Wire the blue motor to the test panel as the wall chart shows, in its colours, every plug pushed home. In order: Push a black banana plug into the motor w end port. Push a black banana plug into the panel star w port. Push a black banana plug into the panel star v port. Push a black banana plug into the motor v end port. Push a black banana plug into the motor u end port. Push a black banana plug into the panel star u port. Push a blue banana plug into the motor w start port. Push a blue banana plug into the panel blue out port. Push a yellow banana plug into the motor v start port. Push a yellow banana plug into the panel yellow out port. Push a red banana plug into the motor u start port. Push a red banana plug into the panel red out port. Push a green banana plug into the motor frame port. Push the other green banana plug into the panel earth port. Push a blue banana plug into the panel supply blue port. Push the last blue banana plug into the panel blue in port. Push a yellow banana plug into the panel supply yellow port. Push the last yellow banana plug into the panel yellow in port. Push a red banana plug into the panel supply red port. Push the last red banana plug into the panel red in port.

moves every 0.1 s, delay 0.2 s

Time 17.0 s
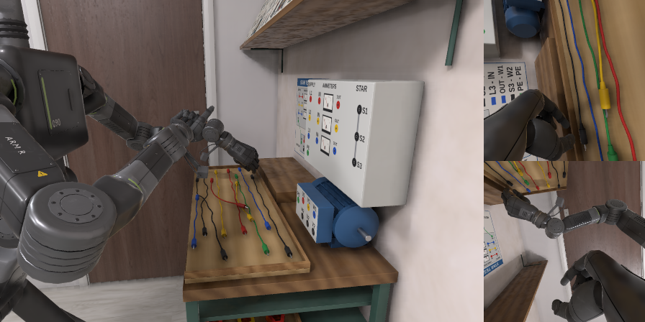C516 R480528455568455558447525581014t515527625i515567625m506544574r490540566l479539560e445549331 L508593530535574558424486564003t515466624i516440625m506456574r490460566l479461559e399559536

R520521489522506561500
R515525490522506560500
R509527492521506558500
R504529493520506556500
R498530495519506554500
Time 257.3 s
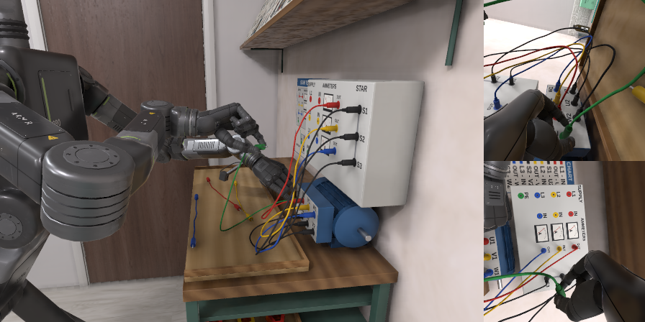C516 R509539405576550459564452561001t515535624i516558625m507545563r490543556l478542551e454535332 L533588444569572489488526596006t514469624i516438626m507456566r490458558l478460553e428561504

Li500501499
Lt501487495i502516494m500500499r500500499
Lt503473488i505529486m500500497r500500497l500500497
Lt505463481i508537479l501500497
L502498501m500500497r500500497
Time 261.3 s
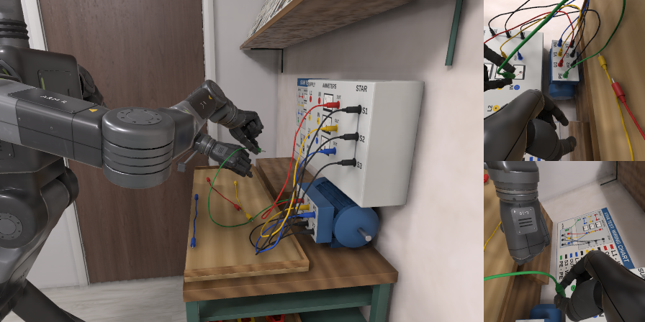C516 R513554458554584510515479597001t515535624i516558625m507545563r490543556l478542551e464525354 L504581484560568542433516572009t515470625i515436625m506456574r490459566l479461560e395576516

R542510518504487489500 L534507533508480499500
R538508512503489488500 L536506525510482498500
R534506507502491490500 L534506517511484497500
R528504504501494493500 L528505509512487497500
R523502502 L522504503511490497500
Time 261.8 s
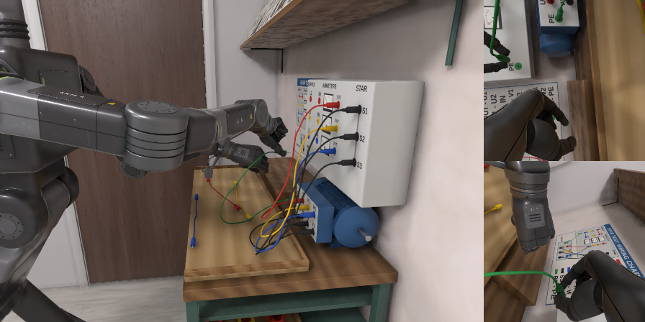C516 R533558468560575526491474596001t515535624i516558625m507545563r490543556l478542551e466525367 L520585501544559568413509549009t515470625i515436625m506456574r490459566l479461560e407577505

R515500501 L513502500507494498500
R509500500 L506500499e508496496
R503499500 Le504497502
L500499499501500500500
hold
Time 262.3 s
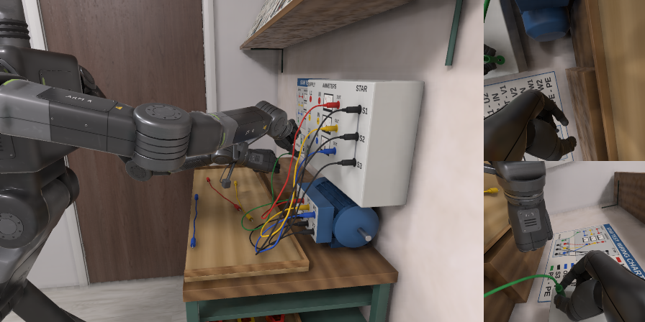C516 R541559469562573528488474596001t515535624i516558625m507545563r490543556l478542551e465527374 L526586503538550578409507540009t515470625i515436625m506456574r490459566l479461560e413576499

hold
L499498499
hold
hold
R499498498
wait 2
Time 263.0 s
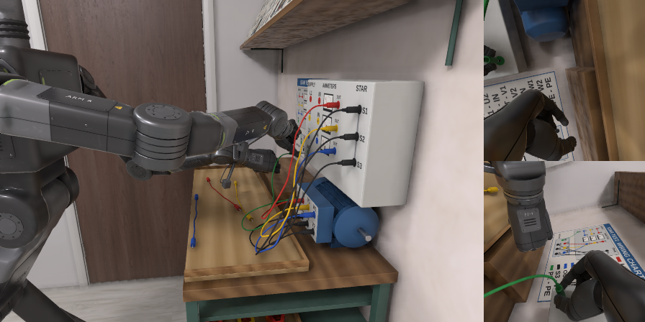C516 R541559469562573528488474596001t515535624i516558625m507545563r490543556l478542551e465527374 L526586503538550578409507541009t515470625i515436625m506456574r490459566l479461560e413576499

hold
R500498500500500499500
R501498500500501499500
R502499500500501498500
R503499500500502498500
R504499500
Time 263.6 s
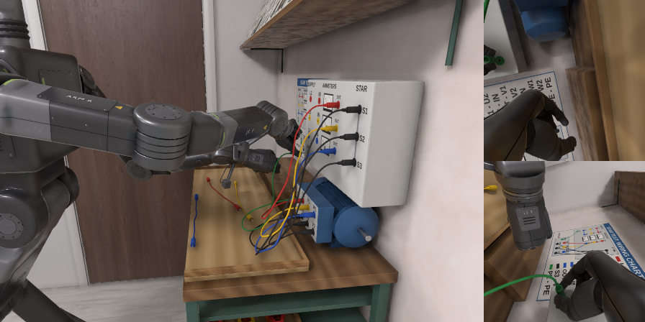C516 R542559469563573527488474596001t515535624i516558625m507545563r490543556l478542551e465527375 L526586503538550578409507541009t515470625i515436625m506456574r490459566l479461560e413576499

R504498500
R503498500500500499500
R502499499
hold
hold
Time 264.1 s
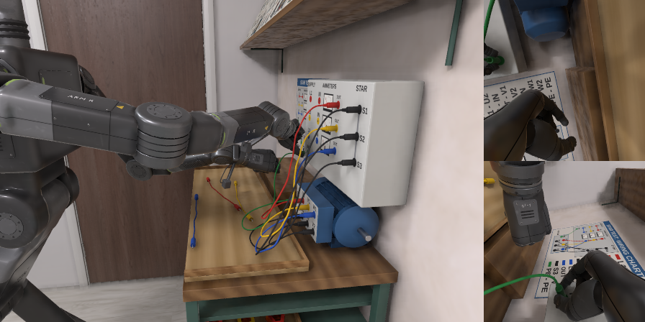C516 R544559469565571527489474596001t516535624i516557625m507545563r490543556l478542551e465527377 L526586503538550578409507541009t515470625i515436625m506456574r490459566l479461560e413576499

hold
R501499499
R503499499
R504498499
R504498499
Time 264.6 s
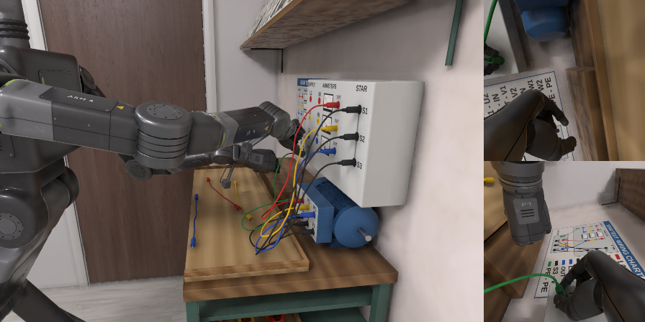C516 R544559470565571527489474596001t516535624i516557625m507545563r490543556l478542551e465527378 L526586503538550578409507541009t515470625i515436625m506456574r490459566l479461560e413576499

hold
hold
hold
R501499499
Rt500505499i501494499
R499498499t499500500i500500501
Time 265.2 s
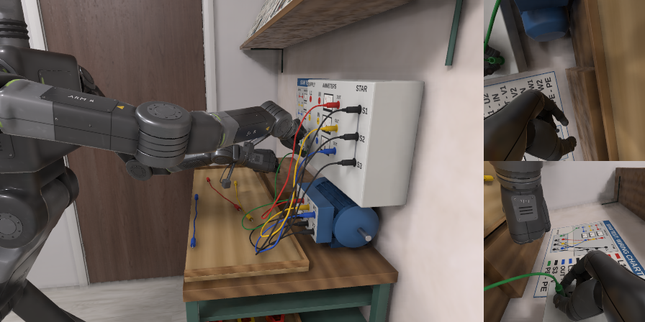C516 R545559470565572527489474596001t517535624i516557625m507545563r490543556l478542551e464527379 L526586503538550578409507541009t515470625i515436625m506456574r490459566l479461560e413576499

R497499498t500499500i500501500
R494500497t500499500i500502499
R492500497500499501500t500498500i500502499
hold
Rt500499500
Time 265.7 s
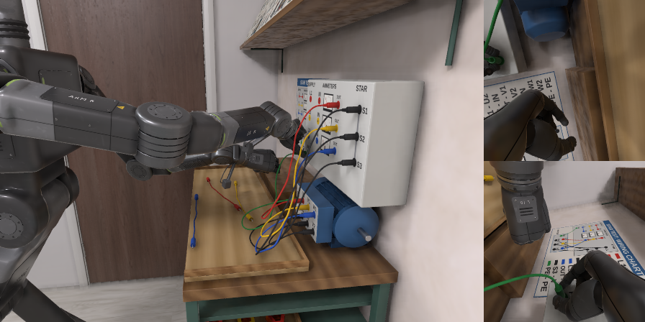C516 R545559469565571526489474596005t517532624i516560625m507545563r490543556l478542551e465527377 L526586503538550578409507541009t515470625i515436625m506456574r490459566l479461560e413576499

Ri499502500m500500502r500499502l500499501
Rt499505500i500496500m499499511r500497510l501497509
Ri500496500
Rt499505500
Rt500506498i501494498
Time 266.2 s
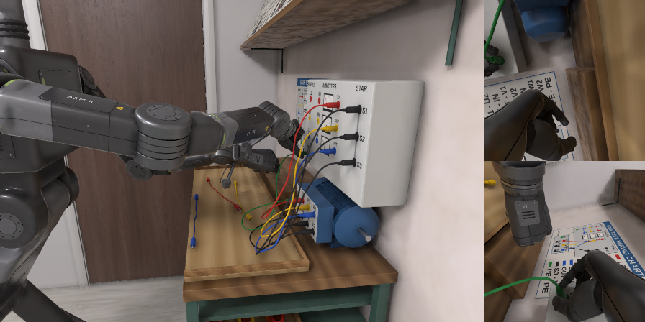C516 R544559469564572527488474596003t516533624i516560625m506543570r490540562l479539556e465527376 L526586503538550578409507541009t515470625i515436625m506456574r490459566l479461560e413576499

Rt502521492i504480492m500500498r500501498l500501498
Rt504533484i507468483m500500497r500500497l501500497
R500498499t504536481i506465479m500500497r500500497l501500497
R503498499t504536481i506464479m500500497r500500497l501501497
R507498497m500500497r500500497l501500497
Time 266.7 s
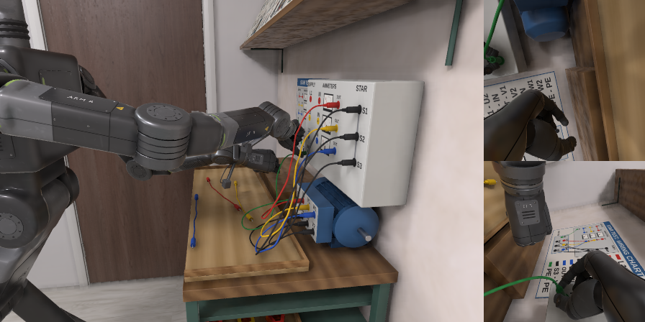C516 R544559469564572527488474596000t516536624i517558625m506544571r490540564l479539557e465527376 L526586503538550578409507541009t515470625i515436625m506456574r490459566l479461560e413576499

R510498496m500500497r500500497l500500498
R512498495m500500497r500500497l500500498
R514499494
R513499495i507465479m500500497r500501498l500501498
R511499495
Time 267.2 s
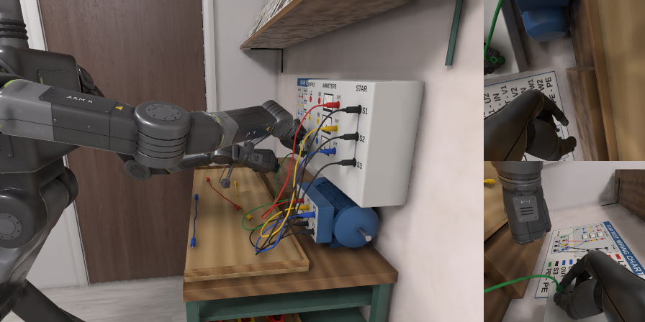C516 R546559469563572528487474596000t517537624i516558625m506544567r490540559l479539554e464527381 L525586503538550578409507540009t515470625i515436625m506456574r490459566l479461560e413576499

R508500497m500500497r500501498
R502500499e502497494
R499500500m500501498r499501499l500501499
hold
hold
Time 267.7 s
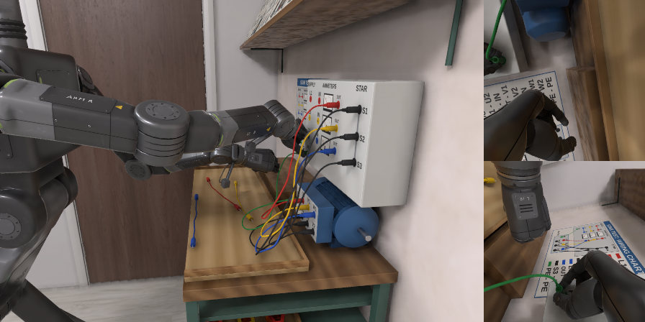C516 R545559469563572527488474596000t517537624i516557625m506544563r490541557l479540552e464527379 L526586503538550578409507541009t515470625i515436625m506456574r490459566l479461560e413576499

Rr500502499
hold
Rt503528487i505473486r500501500
R501499499t501510497i502490497r500499500
R500498499t500499500i500501500
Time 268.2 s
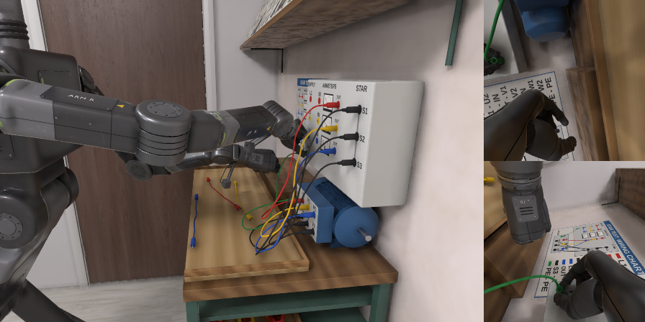C516 R545559469564572527488474596000t517537624i516557625m506545562r490543556l478541551e465526379 L526586503538550578409507541009t515470625i515436625m506456574r490459566l479461560e413576499

R498497498t500499500r500499500
R496495497t500499500i499502500
R491490496t500499500i500502500
R487487495t499494500i499505500m500500502r500499502l500499501
R489490495i499505500l501498503
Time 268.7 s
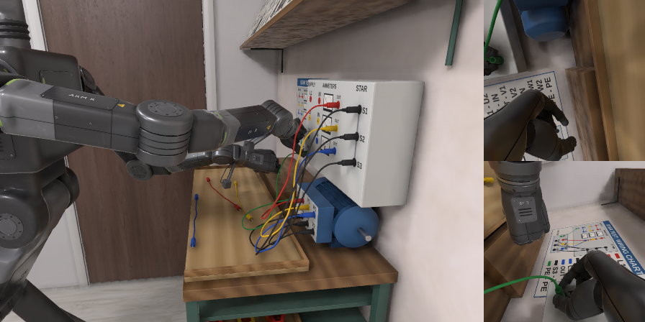C516 R544558469564572527488474596004t517534624i516560625m506545562r490542556l478541551e465526376 L526586503538550578409507541009t515470625i515436625m506456574r490459566l479461560e413576499

Rt499496500i499503500m500499507r500499506l500498505
R498499499t499499500m500497506r500499504
Rm500499507l500500502
Rm500500505r500500502l501500502
R497498499501501500500t500498500i500502500r500500502 L496498499499500501500t500501500i500499500
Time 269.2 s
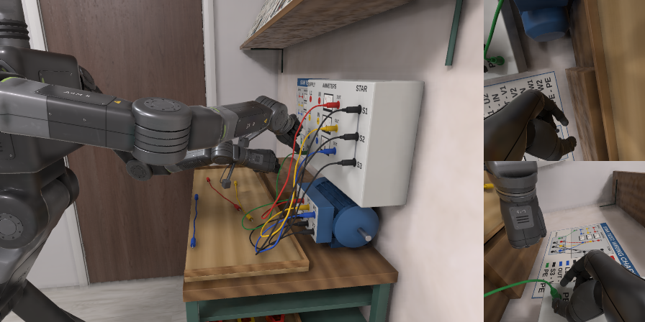C516 R542555468564572527488474596011t516528624i515565625m506543570r490540562l478539556e466524372 L526586503538550578409507541009t515470625i515436625m506456574r490459566l479461560e413576499

R493498498503503501500r500500502 L491498498498500503500
R488498497506506502500m500500501r500500502l500500502 L482498498496500508500
R482499496510508504500t500499500r500500502 L472497497495500513500
R475500496513508503500r500500502e494519475 L463496495495501515500
R471501495514508502500e487541477 L458496494495502516500
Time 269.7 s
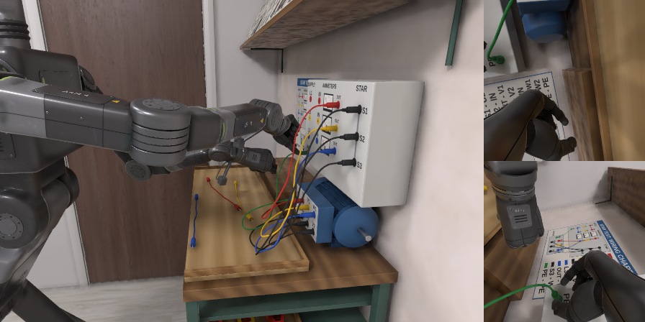C516 R538555467564572528496467594014t515526624i515567625m506543574r490540565l479539559e466524367 L520586502533557575409500540011t515471625i515435625m506456574r490459566l479461560e411576501

R470500494515508500500 L454497494495501516500
R467499491516508501500 L450496492495497515500
R464498489517508503500 L447496491496493512500
R461499486516507506500 L445495489497488506500
R461499484514505509500 L444495488498484500500
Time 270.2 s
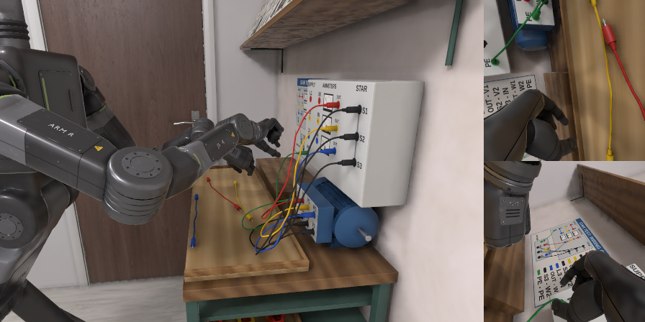C516 R522555464565566538510443582014t515526624i515567625m506543574r490540566l479539559e455550357 L496585498516570570410481540011t515471625i515435625m506456574r490459566l479461560e404579502

R462498482512504513500 L444494486498481495500
R463498481511503516500 L446495484499481492500
R464499481509503517500 L451499481499482490500
R465500479508502518500 L456505478499482489500
R466499476507502519500 L469515480498482489500
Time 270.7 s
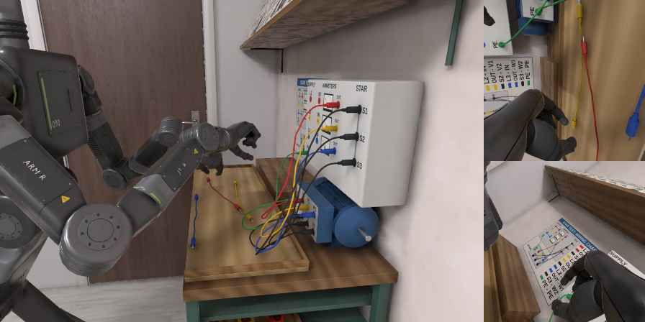C516 R503555455553571547530432567014t515526624i515567625m506543574r490540566l479539559e440566350 L469583491503571570401490514011t515471625i515435625m506456574r490459566l479461560e389586495

R468499474506502519500 L482522485498483490500e477505483
R471500472506502520500 L493523491498486493500e486502488
R474501470505502520500 L498518496499489495500
R476502468504502520500 L501510499499494497500
R478503466504503519500
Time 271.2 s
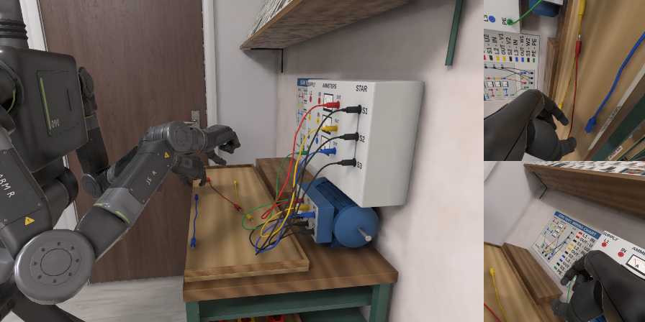C516 R487555442530579554554440558014t515526624i515567625m506543574r490540566l479539559e431569339 L460592484496574568401505488011t515471625i515435625m506456574r490459566l479461560e378588487

R481504465504503520500
R483505463504503520500
R487507462504503520500
R490509461504503520500
R493512463504504520500
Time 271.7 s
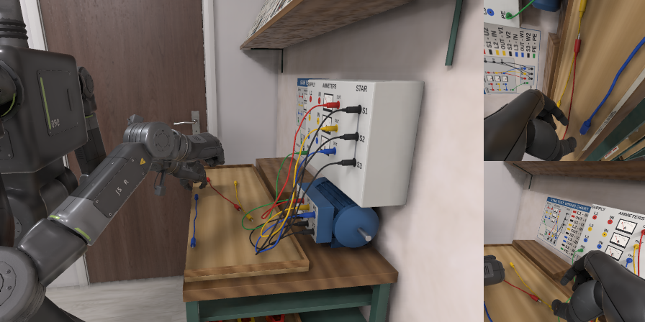C516 R477558424506581559575458551014t515526624i515567625m506543574r490540566l479539559e421565322 L460593484495574567401506486011t515471625i515435625m506456574r490459566l479461560e378589487

R496515464504504519500
R498518470504504519500
R501519476503504519500
R502519484503505519500
R502519489504505517500
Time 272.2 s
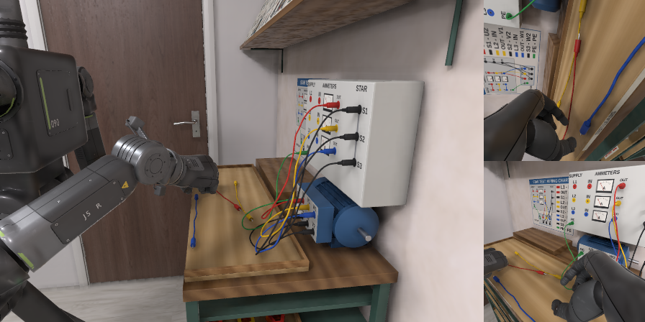C516 R474566407483575564588482543014t515526624i515567625m506543574r490540566l479539559e412558309 L460593484495574567401506486011t515471625i515435625m506456574r490459566l479461560e378589487

R501516494503505514500
R501511497502503510500
R501505500501502505500
hold
R500500501
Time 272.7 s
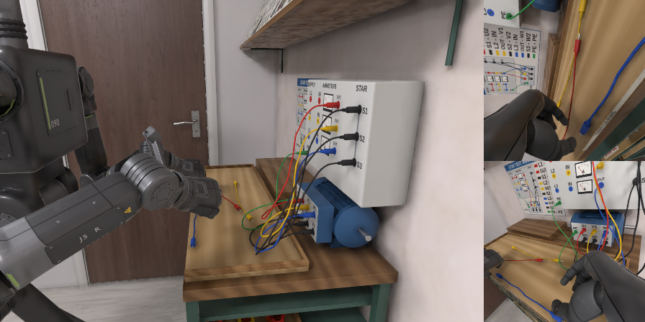C516 R474572404473567569593500537014t515526624i515567625m506543574r490540566l479539559e410558308 L460593484495574567401506486011t515471625i515435625m506456574r490459566l479461560e378589487

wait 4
R501500503 L501500502
hold
R501500503
hold
L500500501
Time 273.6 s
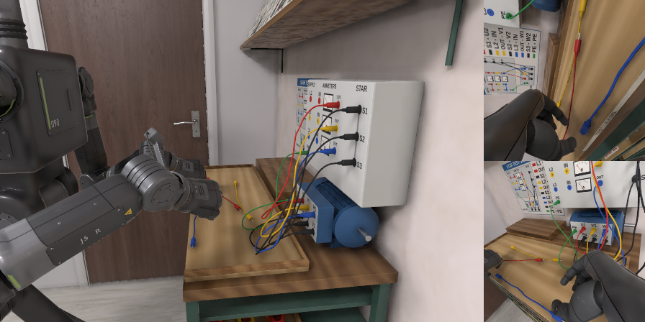C516 R474573404473567569593500536014t515526624i515567625m506543574r490540566l479539559e410558309 L460593484495574567401506486011t515471625i515435625m506456574r490459566l479461560e378589487

hold
L500503500
L500509499500501500500
L500515499
L500518499500502500500
L500517500
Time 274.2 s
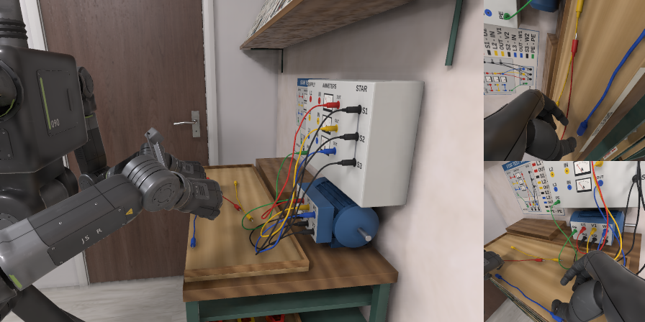C516 R475573404473567569593500536014t515526624i515567625m506543574r490540566l479539559e410558309 L460596484496574567401506487011t515471625i515435625m506456574r490459566l479461560e376589487

L500513500
L500507501
L501503501
hold
hold
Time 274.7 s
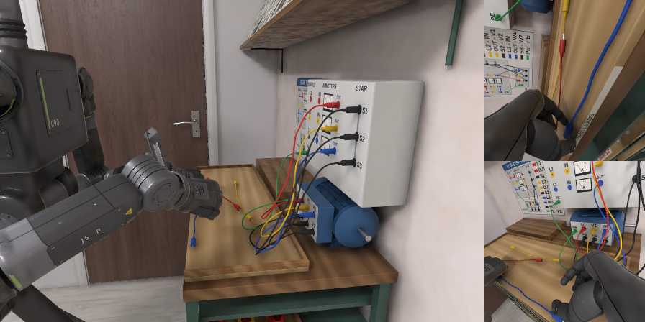C516 R474573404473567569593500536014t515526624i515567625m506543574r490540566l479539559e410558309 L460601483497574568401507488011t514471625i515435625m506456574r490459566l479461560e374589488

Lt501497499i500501500
Lt501494500i501504501
hold
Lt501495500i501506500
Lt501494500i501509499
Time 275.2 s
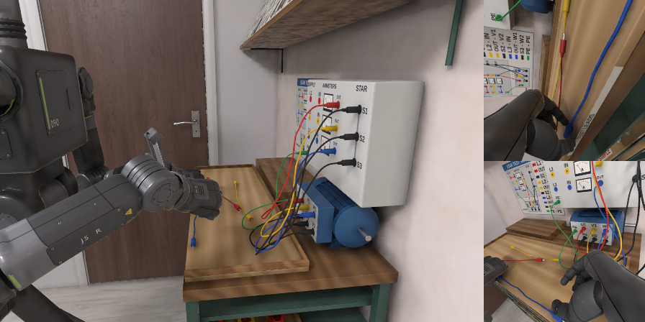C516 R474573404473567569593500536014t515526624i515567625m506543574r490540566l479539559e410558309 L460601483497574568401507488006t514468625i515436626m506456574r490459566l479461560e374589488

Lt501499499i501509499
Lt501499499i502510499
Li502511498
Lt501494499i501509498
Lt501490498i502512496m500500498r500500498l500499498
